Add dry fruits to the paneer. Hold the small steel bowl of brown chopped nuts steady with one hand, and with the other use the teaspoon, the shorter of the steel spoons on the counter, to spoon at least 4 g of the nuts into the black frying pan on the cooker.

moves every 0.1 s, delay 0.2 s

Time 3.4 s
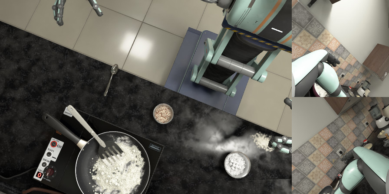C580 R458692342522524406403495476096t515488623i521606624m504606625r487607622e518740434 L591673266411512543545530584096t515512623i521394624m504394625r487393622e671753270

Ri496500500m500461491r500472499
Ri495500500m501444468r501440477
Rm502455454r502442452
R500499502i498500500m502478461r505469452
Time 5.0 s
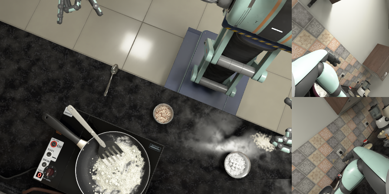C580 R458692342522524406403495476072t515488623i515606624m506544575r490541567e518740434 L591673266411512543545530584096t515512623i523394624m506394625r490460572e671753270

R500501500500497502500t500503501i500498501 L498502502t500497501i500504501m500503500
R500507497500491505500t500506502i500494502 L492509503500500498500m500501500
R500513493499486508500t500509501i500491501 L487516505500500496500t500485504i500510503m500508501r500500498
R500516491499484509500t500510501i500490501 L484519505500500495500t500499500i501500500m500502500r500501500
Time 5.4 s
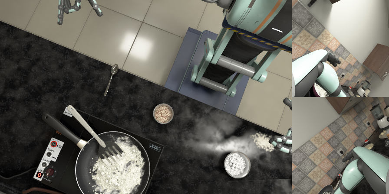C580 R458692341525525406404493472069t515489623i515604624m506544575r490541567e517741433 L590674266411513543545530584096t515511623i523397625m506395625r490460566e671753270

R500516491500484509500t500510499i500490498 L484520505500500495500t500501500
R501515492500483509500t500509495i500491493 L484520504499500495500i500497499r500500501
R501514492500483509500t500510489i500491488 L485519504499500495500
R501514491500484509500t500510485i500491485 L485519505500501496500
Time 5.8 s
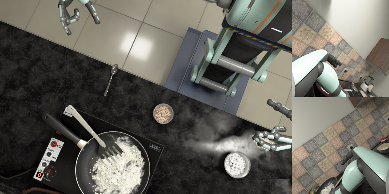C580 R459700337545529416417480448047t515504624i516588623m506544575r490541567e512745426 L582684267412520543547527584093t515508624i524402627m506398625r490460566e670756274

R501514490500484509500t501510487i501491489 L485520505500501496500e492508509
R501514490500483510500t501509492i501491494 L484520505500500495500
R501515491500483510500t501510496i501490498 L484519504500500495500
R502514491500484509500i501490500 L485519504499500495500
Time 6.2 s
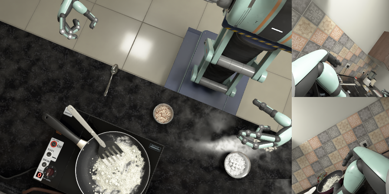C580 R460707333560537429436469429027t516517608i516576608m506544575r490541567e505745419 L575693269414526544549523584094t515508624i523401626m506398625r490460566e667760277

R503514490500484509500t501508500i501495500 L485520504499500496500
R503514490500484509500t500504500i500499500e476486484 L485519505500500496500
R502514490500484510500t500503498i501493497m500500498r500500498 L485519505500500495500
R502514490500484510500t500497500i500498500m500500499r500500499 L484520505500500495500
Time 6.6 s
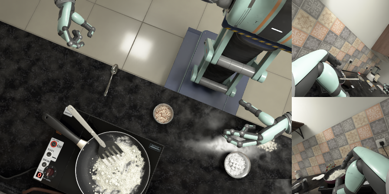C580 R461714329570546446460462417014t517526607i517567608m506544574r490541567e498742414 L569702270416531544551521584094t515508624i523401626m506398625r490460566e666762280

R502514490500484509500t500500501m500500501 L484520505500500495500
R503514490500483509500t500501500i500499500m500500501 L485519505500500496500e491503506
R504514490500483509500t501510497i502491496m500500498r500500499 L485519504499500496500e491503506
R504514490500484509500t500502500i500501500m499500500r500500501 L484520504499500495500e492502504
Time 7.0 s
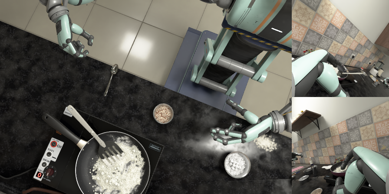C580 R462721324574556464488458410012t517527606i518565607m506544574r490541565e490737407 L562711271418537544552517584094t515508624i523401626m506398625r490460566e663764283

R504514490499484509500t500500501i499503502m500500501 L484520505500500495500e492501502
R504514490499484510500 L485520505500500495500e492501502
R505514491500484510500 L485520504500500496500e494500499
R506514491500484509500 L484519504500501496500e498496492
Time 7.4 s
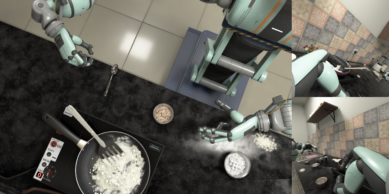C580 R462727321573565479513457410009t517530606i518564608m506543574r490541566e485732402 L556719272421542544553514583094t515508624i523401626m506398625r490460566e660765285

R506514491500484509500 L484519504499501495500e499493489
R506514491500484510500 L485519504499500495500e496495494
R506514491500483510500e489490465 L485520505500500496500e494497496
R506514491499484509500e489488466 L485520506500500496500e495495492
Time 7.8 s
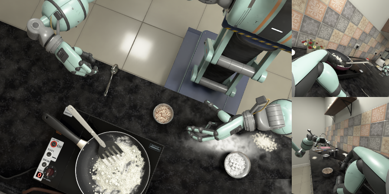C580 R464734316565576499543462418010t517529606i517565608m506544574r490541566e478725391 L548729273424548544555510583094t515508624i523401626m506398625r490460566e659765284

R506515491499484510500e491489467 L484520505499500495500e495493489
R506515492500484510500e493492465 L484519504500500495500e493493490
R507515491500484510500e495495463 L485519504500500496500e493492489
R506516491500484510500e497497463 L485520505500500496500e493491488
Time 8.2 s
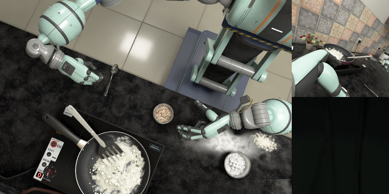C580 R465740313554583512564468430010t517529606i517565608m506544574r490541566e475720384 L542737275427553544556507583094t515508624i523401626m506398625r490460566e658764283

R507516491499484509500e498497463 L485520504499500495500e491492490
R507516492499483509500e499497464 L484520505499500495500e490491489
R506515492500483510500e500497465 L484519505500500496500e490490489
R506515492500484510500e501496467 L485520505500500496500
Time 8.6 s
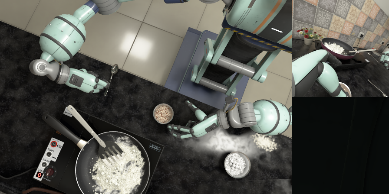C580 R466747308538590523583478449010t517529606i517565608m506544574r490541566e473716375 L535746276431557544556503583094t515508624i523401626m506398625r490460566e655762280

R506512493499486508500e501497469 L487517504500500496500
R504507497 L493509503
R502502501500498501500
hold
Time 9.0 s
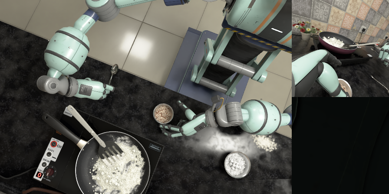C580 R467753305520593529594489469010t517529606i517565608m506544574r490541566e472713368 L529754277434561544556500583094t515508624i523401626m506398625r490460566e651760279

hold
hold
hold
R502499503 L501499503
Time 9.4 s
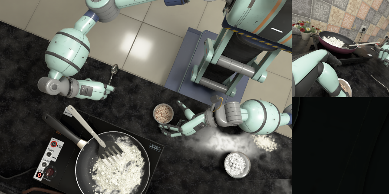C580 R467753305520593530595490469010t517529606i517565608m506544574r490541566e473713367 L529754277434561544556500583094t515508624i523401626m506398625r490460566e650760279

R502499504
hold
hold
hold
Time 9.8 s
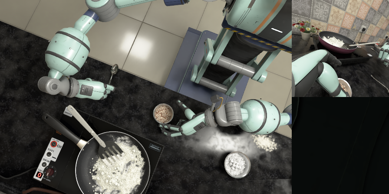C580 R467753305520593530594490469010t517529606i517565608m506544574r490541566e472713368 L529754277434561544556500583094t515508624i523401626m506398625r490460566e650760279

R501508500493504503500
R500517498487507506500
R499520499485509506500
R500519499484509506500
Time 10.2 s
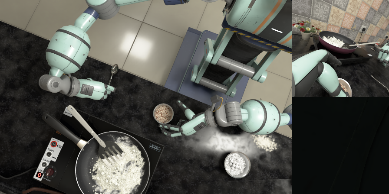C580 R467757304517596520593491465010t517529606i517565608m506544574r490541566e472713373 L529754277434561544556500583094t515508624i523401626m506398625r490460566e650760279

R499519499484508507500
R499518498486508506500
R500511499491505503500
R501503501496502501500
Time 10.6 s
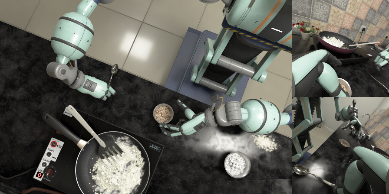C580 R466765302510599499590490457010t517529606i517565608m506544574r490541566e472712383 L529754277434561544556500583094t515508624i523401626m506398625r490460566e650760279

hold
hold
R502501504506497498500 L499507502499501500500
R502502506511494495500 L497514503
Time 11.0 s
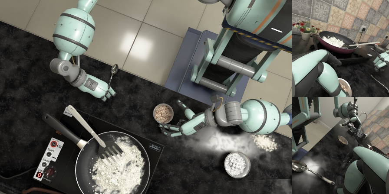C580 R466767301508599493589490455010t517529606i517565608m506544574r490541566e473710387 L529754277434561544556500583094t515508624i523401626m506398625r490460566e650760279

R502504506514493494500 L496518503
R503506507514493494500 L495517503500500499500
R504508508514493494500 L496518504
R504511510513494494500 L497517505
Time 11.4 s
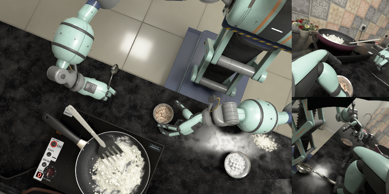C580 R466768303515598511591490461010t517529606i517565608m506544574r490541566e473715379 L527760278435562544557501582094t515508624i523401626m506398625r490460566e651761280

R505518511510496496500 L497517505
R505523512505498498500 L497516505
R504521510502499500500 L498516504
R502515506 L500513503
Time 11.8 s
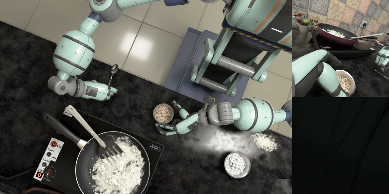C580 R468774307521594528593489466010t517529606i517565608m506544574r490541566e474720370 L526768279435562544557500582094t515508624i523401626m506398625r490460566e650763283

R502507502 L501507501
hold
hold
hold
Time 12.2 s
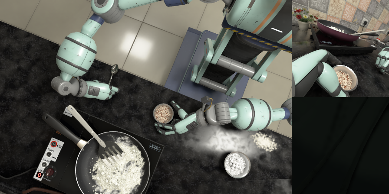C580 R468779309521593529594490466010t518529606i517565608m506544574r490541566e475722370 L525772279435562544557500582094t515508624i523401626m506398625r490460566e651764285

R501501502
R502502501t499499501
R502502501
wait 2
Rt499503501i500496500 Lt500496500i500498499m500503500
Rt499505501i500495500 Lt500493500i500502499m500507500
Ri501495500 Lt500491500i500505499m500510500
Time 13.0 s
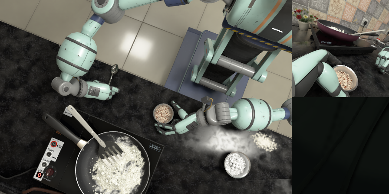C580 R468779309520594529594490466010t518529606i517565608m506544574r490541566e475722370 L525772279435562544557500582094t515508624i523401626m506398625r490460566e651764285

Ri501494499 Lt500490500i501505499m500511500
Rt499502500i501494499 Lt500489500i501491498m501511500
Ri500495500 Lt500489500m501511500
Rt499502500i500495500 Lt500501500i500496499m501500500
